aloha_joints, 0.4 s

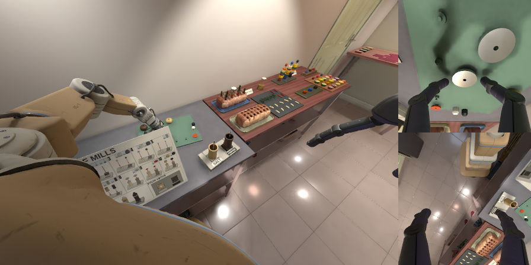R joints 135 15 -108 92 -84 43 72, 375 -165 438, 0 0 -100, 0 100 0, 126, tips 0 -74 146, 0 74 147. L joints 73 52 -124 59 -20 15 -2, 464 493 31, 34 -15 -93, 39 92 0, 61, tips 0 39 146, 0 -39 146. Torso joints 671. Base. Head 30 48. Camera 84 42 678, 58 33 -75, 50 -87 0
[1.273, 0.913, -2.167, 1.024, -0.349, 0.257, -0.030, 0.48, 0.000, 0.039, 0.146, 0.000, -0.039, 0.146, 2.359, 0.261, -1.892, 1.607, -1.468, 0.748, 1.259, 1.00, 0.000, -0.074, 0.146, 0.000, 0.074, 0.147, 0.671, 0.000, 0.000, 0.000, 0.524, 0.839]

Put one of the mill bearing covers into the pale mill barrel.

[1.256, 0.903, -2.164, 1.008, -0.338, 0.258, -0.028, 0.36, 0.000, 0.031, 0.146, 0.000, -0.030, 0.146, 2.359, 0.261, -1.892, 1.607, -1.468, 0.748, 1.259, 1.00, 0.000, -0.074, 0.146, 0.000, 0.074, 0.147, 0.671, 0.000, 0.000, 0.000, 0.523, 0.839]
